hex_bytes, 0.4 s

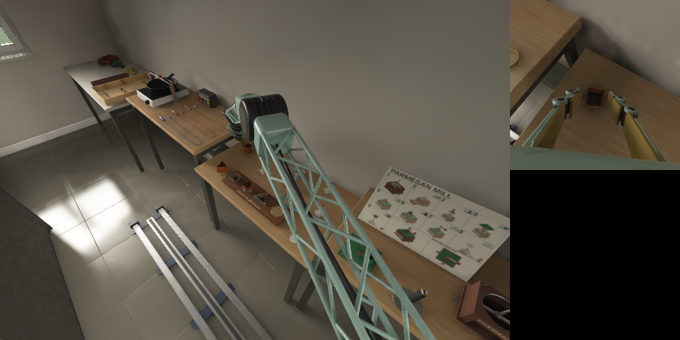R -44 830 1077, 18 88 43, 93 0 -38, 66. Base. Head 14 45. Camera 889, 0 70 71, 100 0 0

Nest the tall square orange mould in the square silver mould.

800800800800800800C6E800800800800800
